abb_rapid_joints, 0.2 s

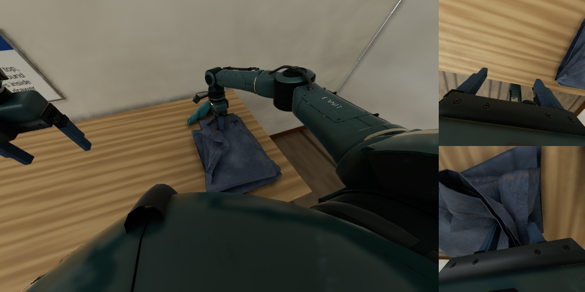R joints 81 18 -100 44 98 -86 -65, 574 -198 917, -20 -1 -98, 98 0 -20, 51. L joints 119 57 -105 116 108 -93 56, 393 239 1143, 0 0 -100, -2 -100 0, 100. Torso joints 474. Base. Head -20 52. Camera 100 -26 1395, 58 -21 -79, -34 -94 0
T_ROB_R: MoveAbsJ [80.8,17.9,-99.8,43.5,98.0,-85.7,-65.0], vmax, fine, tool0;
T_ROB_R: g_MoveTo 50.6;
T_ROB_L: MoveAbsJ [118.6,57.2,-104.6,115.7,108.0,-92.5,56.0], vmax, fine, tool0;
T_ROB_L: g_MoveTo 99.5;
Set_torso [474.0];
Set_base [0.0,0.0,0.0];
Set_head [-20.1,51.9];

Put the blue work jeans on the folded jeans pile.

T_ROB_R: MoveAbsJ [82.1,19.4,-100.8,47.1,96.7,-82.3,-62.7], vmax, fine, tool0;
T_ROB_R: g_MoveTo 50.5;
T_ROB_L: MoveAbsJ [118.5,57.2,-104.7,115.8,107.9,-92.4,56.0], vmax, fine, tool0;
Set_base [0.0,0.2,0.0];
